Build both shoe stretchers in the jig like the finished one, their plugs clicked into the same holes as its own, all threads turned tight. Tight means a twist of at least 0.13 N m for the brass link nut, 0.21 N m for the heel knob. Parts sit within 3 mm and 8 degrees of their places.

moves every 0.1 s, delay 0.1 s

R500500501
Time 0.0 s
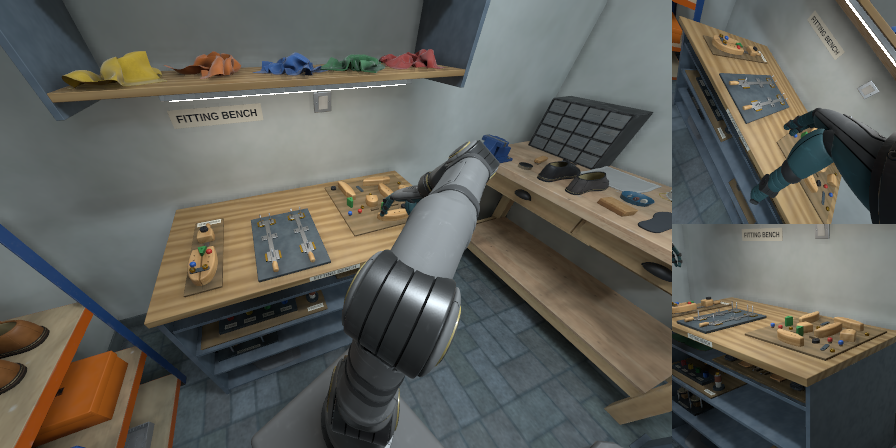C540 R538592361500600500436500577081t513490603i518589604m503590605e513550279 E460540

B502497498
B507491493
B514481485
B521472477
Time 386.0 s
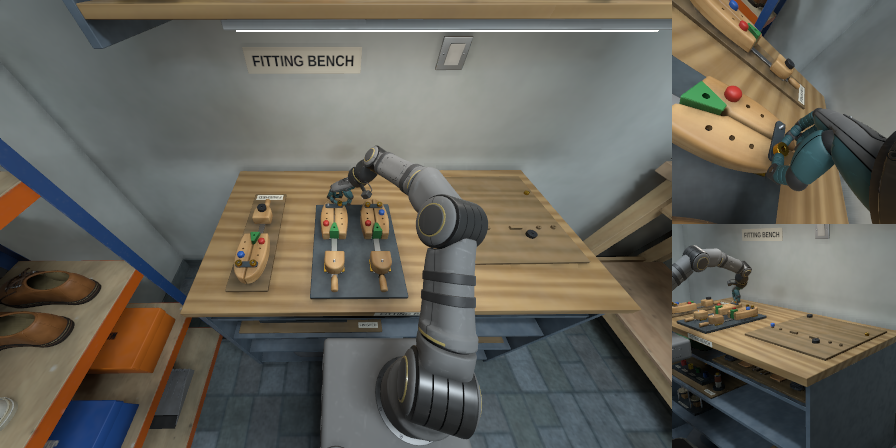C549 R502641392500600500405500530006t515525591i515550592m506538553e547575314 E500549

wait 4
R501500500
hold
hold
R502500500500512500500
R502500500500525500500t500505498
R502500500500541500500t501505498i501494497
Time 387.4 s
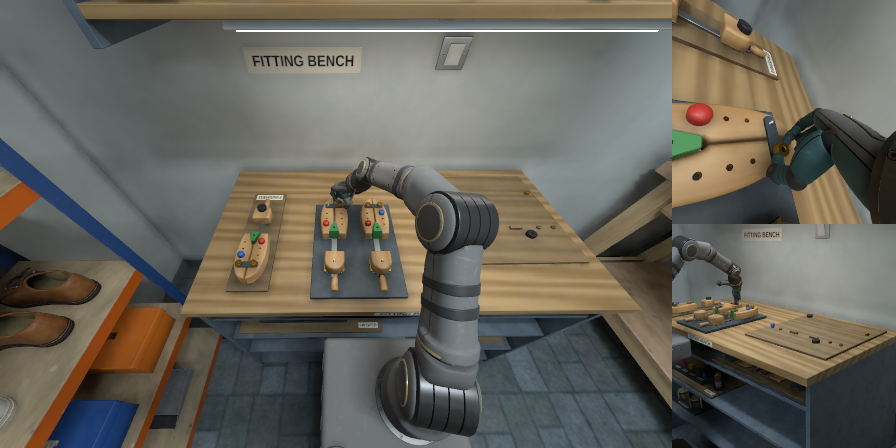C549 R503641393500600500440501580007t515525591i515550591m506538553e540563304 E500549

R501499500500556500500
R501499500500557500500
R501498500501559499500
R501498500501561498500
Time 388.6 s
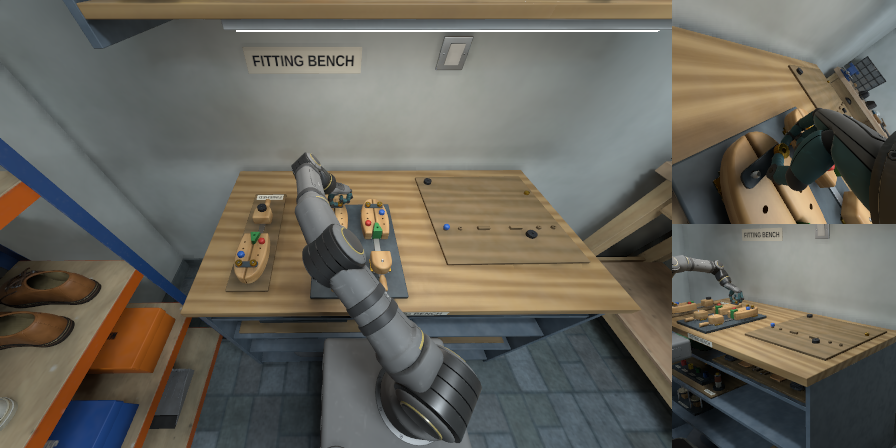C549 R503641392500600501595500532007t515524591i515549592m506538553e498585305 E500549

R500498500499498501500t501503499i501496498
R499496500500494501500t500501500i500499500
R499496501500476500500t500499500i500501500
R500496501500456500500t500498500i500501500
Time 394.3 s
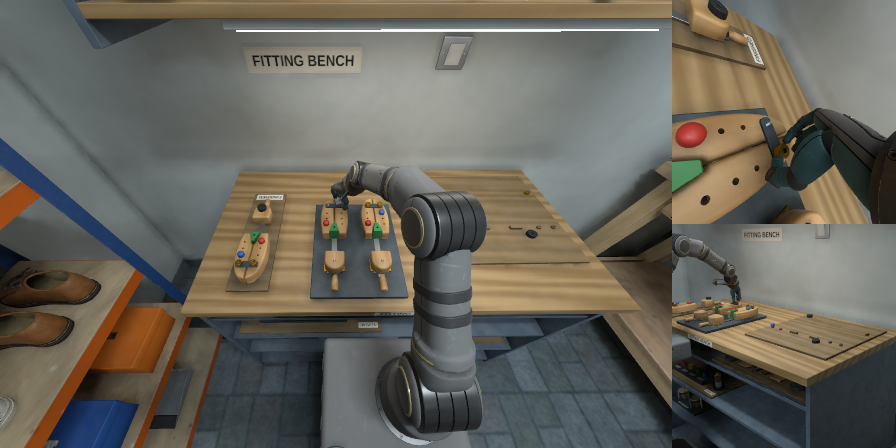C549 R502640392503600499442502581012t514522590i515556591m505536561e535561302 E500549

R501499502500448503500
R502503501500463502500
R502504500499480502500
R501502500499491501500
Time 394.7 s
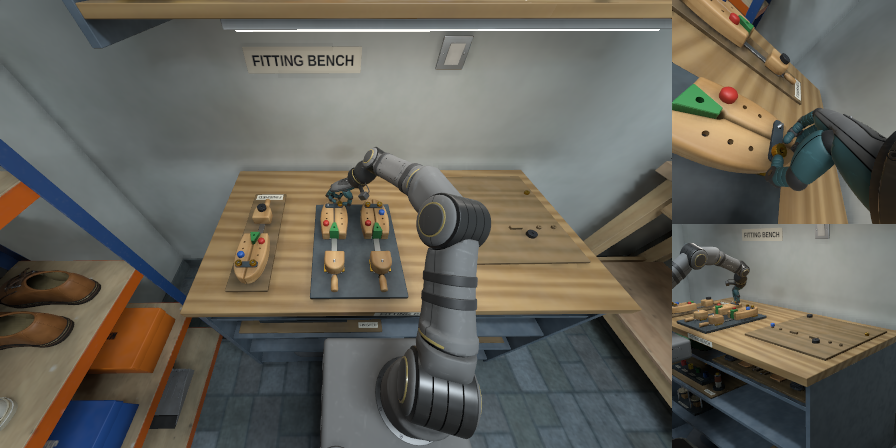C549 R502640392501600501406500534011t514522590i515556591m505536562e546572312 E500549

hold
hold
hold
R500500500500501500500t500504500i500496500
R500499500t500505500i500495500
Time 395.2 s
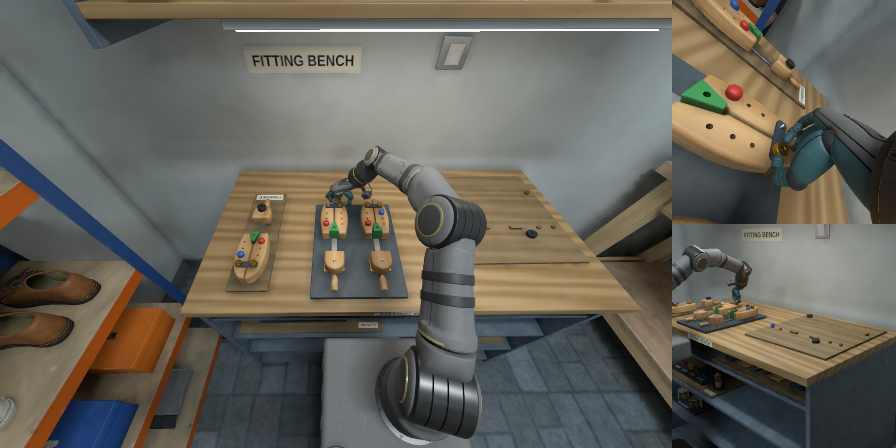C549 R502641392500600500405500530011t514522590i514556591m505536562e547575314 E500549

R500499499500502500500
Rt500498500i501495500
R500499500500503500500i501495500
R500499501500508500500t500500499i500499500
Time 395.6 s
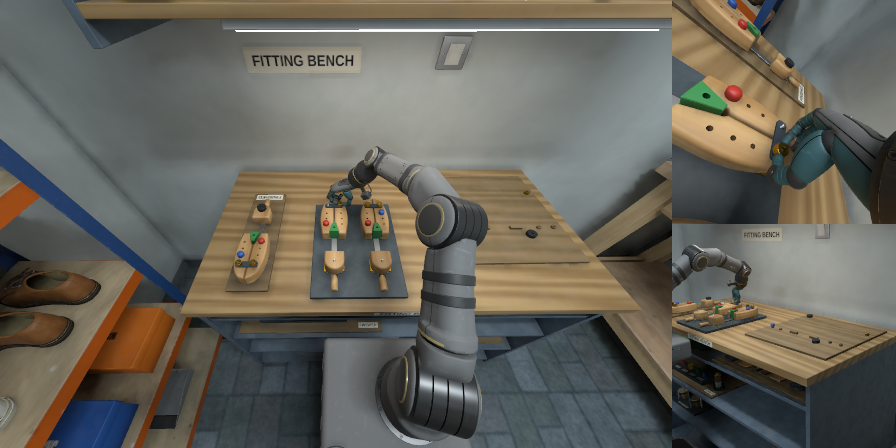C549 R502641392500600500405500532007t514523591i515551592m505536562e547574313 E500549

R501500500500526500500t500504498i500499498m500500499
R502500499500546500500t501507497i501497497m500500497
R502500499500560499500t501507497i501495497
R501500499500564499500t501507498i501494498m500500497
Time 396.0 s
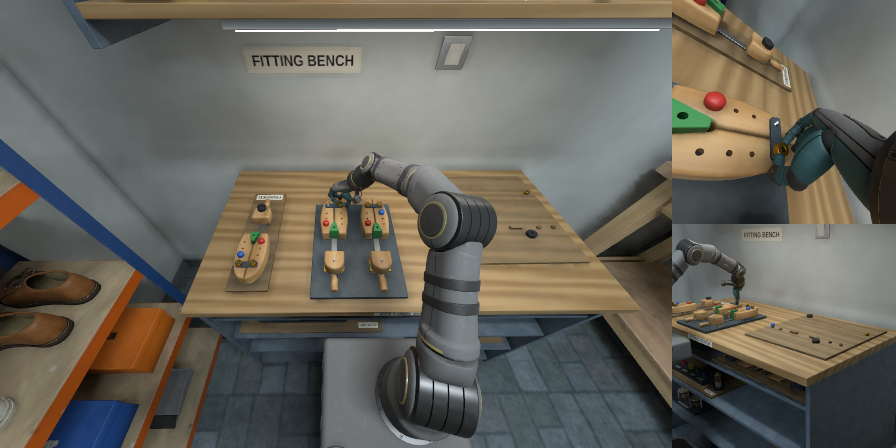C549 R502641392500600500424501565006t514525590i515551591m505536560e545568309 E500549

R501500499500561500500m500500497
R501499499501558501500
R501500499501558500500t502505498m500500497
R501499499501561499500e425520483
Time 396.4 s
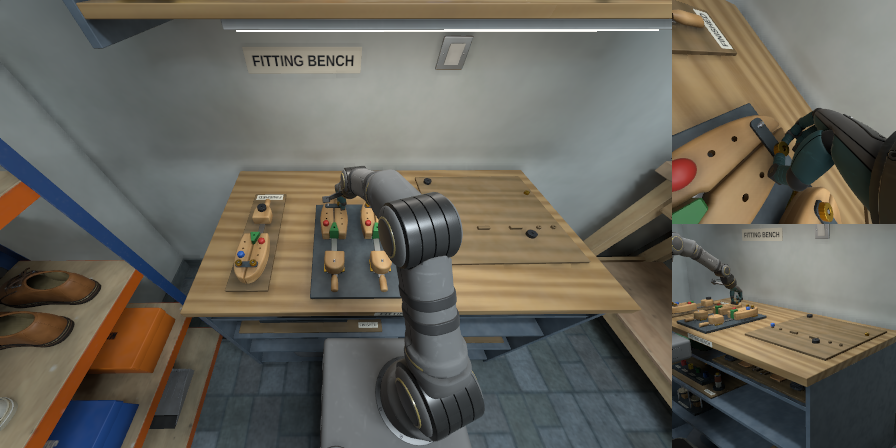C549 R503641392499600499489501599005t514526590i515551592m505537557e526560299 E500549

R500498500501563498500
R500497500501565498500i501494497m500500498
R500497500501565498500
R500497501501565499500
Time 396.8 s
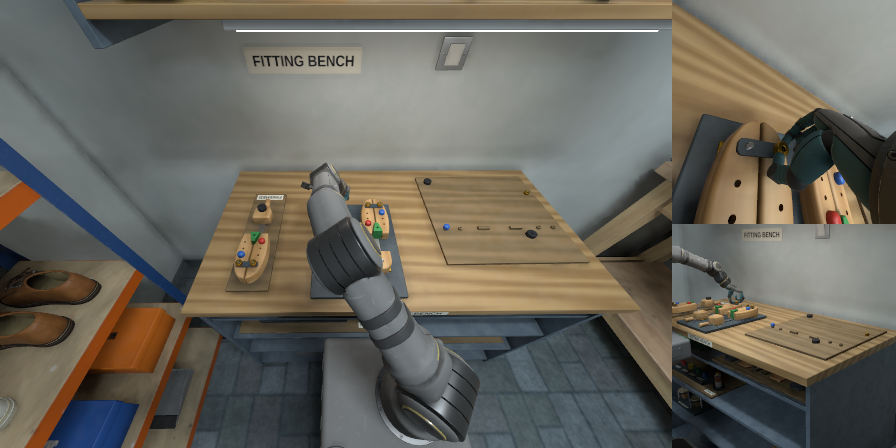C549 R503641392499600499563501577005t515525590i515550592m505537554e502569295 E500549

R499499500500551499500m500501499
R500500500500529499500
hold
hold
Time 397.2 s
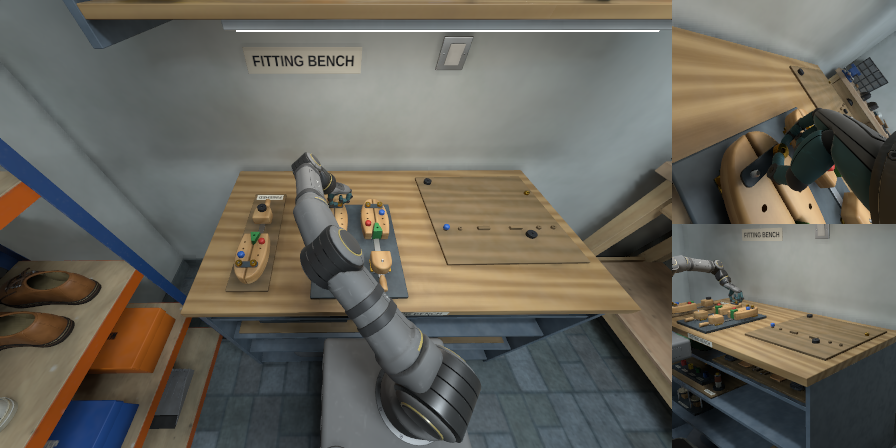C549 R503641392500600501595500532006t515525591i515550591m505537553e497585304 E500549

hold
R500499500499499500500t500504498i500496498
R500498500500494500500t500501500i500499500
R500497501500476500500t500499500i500501500
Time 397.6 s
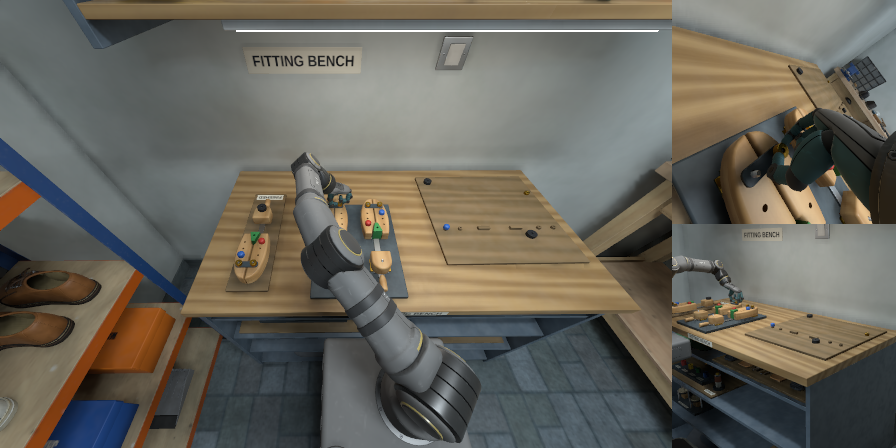C549 R503641392500600500595500532006t515525590i515550591m505538553e498586305 E500549

R501496501500456500500t500498500i500501500
R501497500500442500500t500498500i500502500
R501499500500438500500t500497500i500502500
R501500500500438500500t500497500i500503500
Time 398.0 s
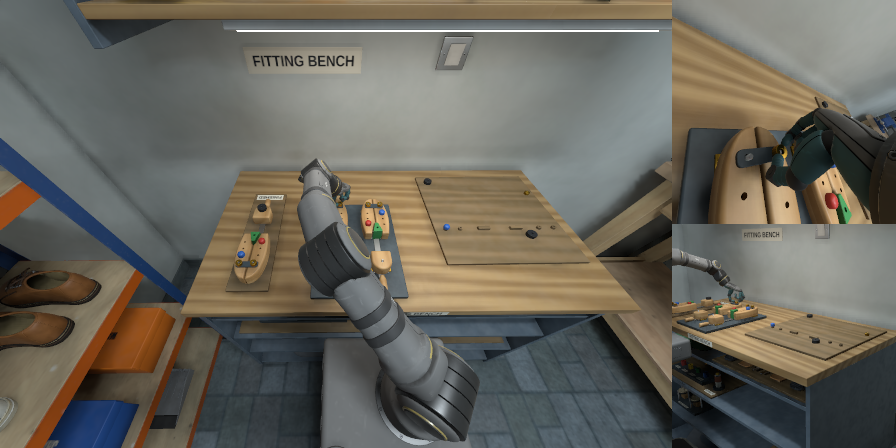C549 R503640392500600500564500577009t515523591i515552592m505538553e499574296 E500549

R501501501500438500500t500499500i500504500m500499503
R501499501500441501500t500501500m500499506
R500498502500443501500m500499506
R500497502500443501500i499500500m500500505
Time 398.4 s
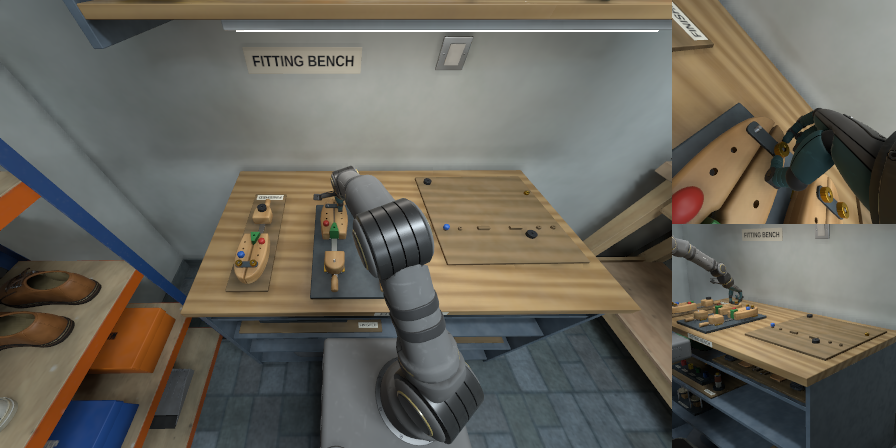C549 R503641392501600499493501600012t514522591i515556592m505536557e517561296 E500549

R500497503500441501500i499500500m500500504
R500496503500439502500
R500496502500438503500
R501499501500448503500
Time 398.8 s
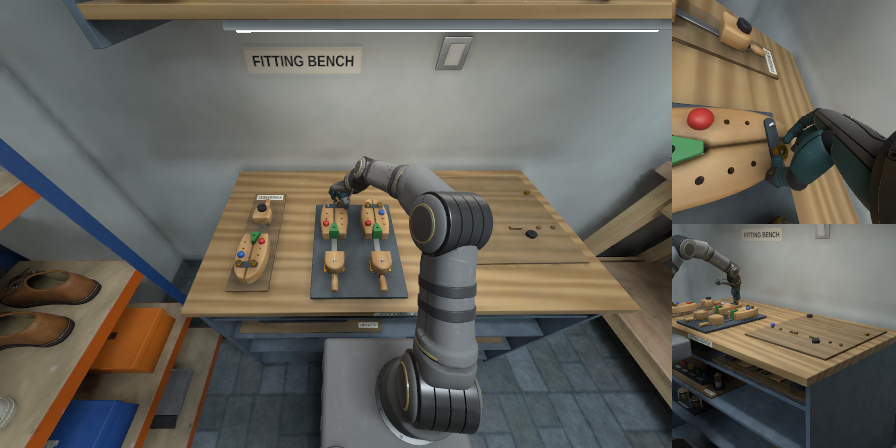C549 R502640392502600500427502568011t514522591i514556592m505536562e539563305 E500549

R502503501500463503500
R502504500499480502500
hold
hold
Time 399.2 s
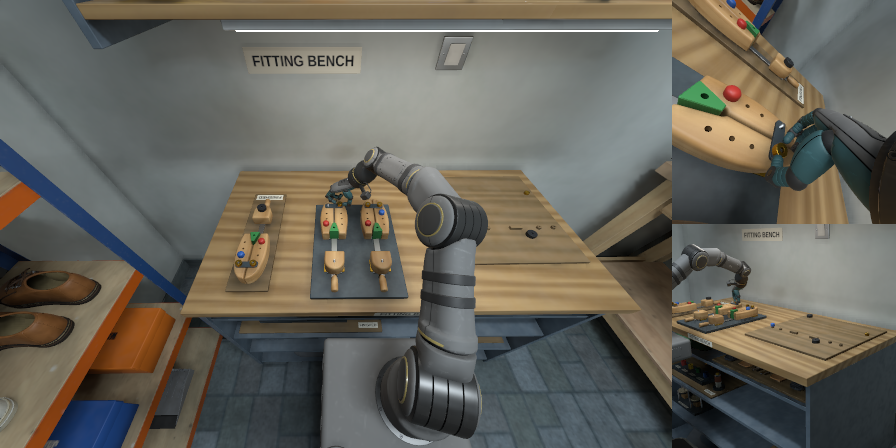C549 R502641392500600500405500531011t514522591i514556592m505536562e546574313 E500549

R501499500500500500500
hold
Rt500501500i500498500
R500500500t500505500i501495500
R500499500i501495500
R500499500500501500500i501495500
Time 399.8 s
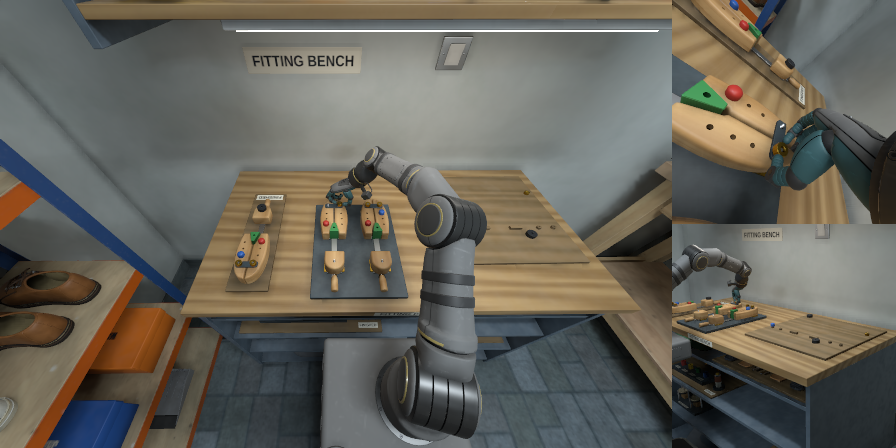C549 R502641392500600500405500530009t515523591i515555592m505536562e546575314 E500549

R500499500500502500500t500498500i501495500
R500500500500503500500t500500499i500498499
R500500500500505500500t500503498i500497498m500500499
R501500500500520500500t501506497i501496497m500500497
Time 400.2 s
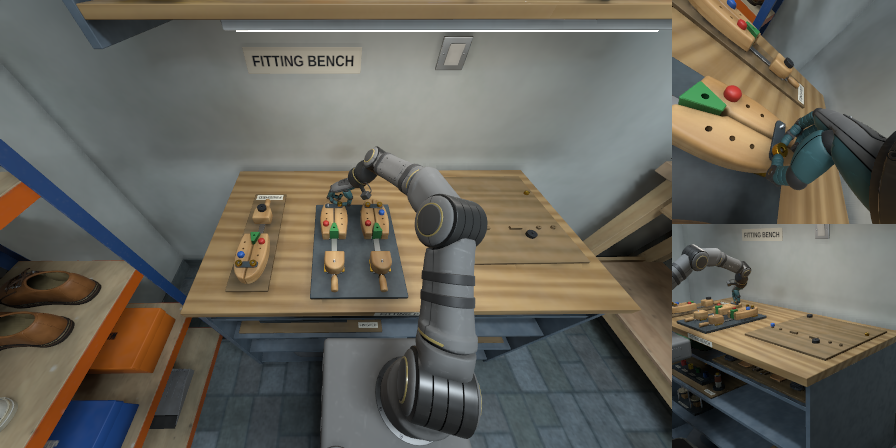C549 R502641392500600500405500532007t514523591i515550592m505536562e546574313 E500549

R501499500500540500500
R501499499500557499500t501506498i501495498m500500497
R501500499500563499500t501507498i500494498m500500497
R501500499500562500500i500494497
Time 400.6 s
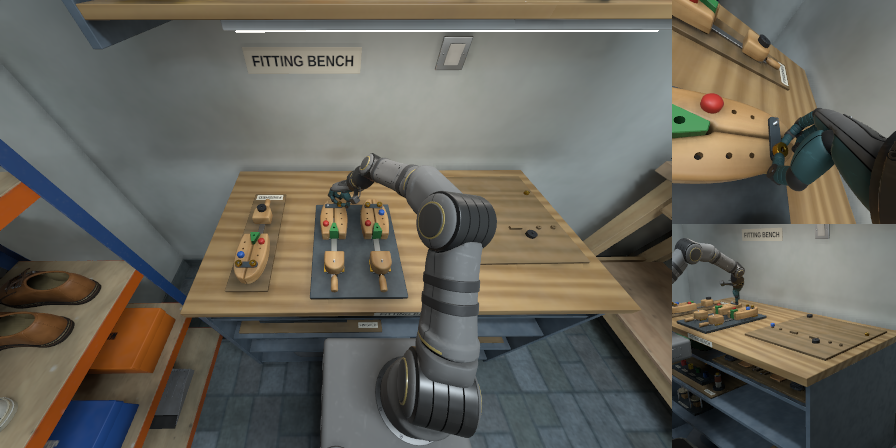C549 R502641392501600499426501568006t514525590i516550591m505536559e542566307 E500549

R501500499501559500500m500500497
R501500499501557500500i501493497
R501499499500560500500m500500497e425518480
R501498500501563499500
